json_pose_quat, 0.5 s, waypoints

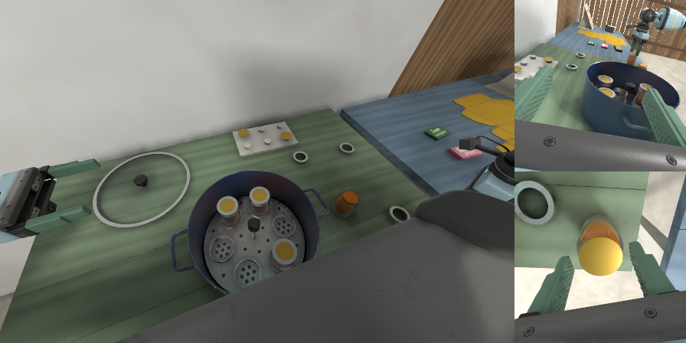R 227 -569 87, 1 0 -100, 28 -96 1, 60. L 465 198 223, 1 -100 0, -100 -1 -1, 95. Base. Camera 188 -26 496, 58 -21 -78, -34 -94 0
{"right": {"position": [0.227, -0.569, 0.087], "rotation": [0.002, 0.990, 0.142, 0.003], "gripper": 0.060}, "left": {"position": [0.465, 0.198, 0.223], "rotation": [0.496, 0.501, -0.501, 0.502], "gripper": 0.095}, "base": [0.000, 0.000, 0.000]}

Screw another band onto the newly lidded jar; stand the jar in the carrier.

{"right": {"position": [0.268, -0.561, 0.116], "rotation": [0.002, 0.967, 0.256, 0.003], "gripper": 0.071}}
